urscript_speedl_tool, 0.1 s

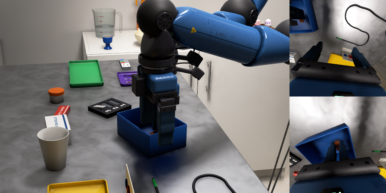R 38 479 993, -1 100 0, 39 0 -92, 14. L 23 401 826, 0 100 0, 33 0 -95, 94. Camera 528, 0 37 93, 100 0 0

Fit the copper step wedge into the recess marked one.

speedl(in_tool([-0.014, -0.126, -0.090, 0.00, -0.01, 0.57]), a=5) # right
rq_move(255) # right
speedl(in_tool([0.000, 0.000, 0.000, 0.00, 0.00, 0.00]), a=5) # left
rq_move(0) # left
